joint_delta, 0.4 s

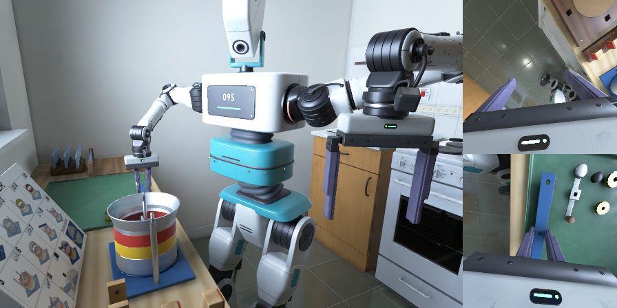R joints 79 105 -113 131 -112 63 -39, 225 -425 35, 0 0 -100, 94 -35 0, 28. L joints 42 117 -37 122 112 -87 54, 270 470 274, 0 0 -100, 64 -77 0, 128. Torso joints 367. Base. Camera 750 609 484, -69 -68 -24, -70 71 1

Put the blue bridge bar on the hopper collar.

R546400604467601616536472 L500500499500500500499500
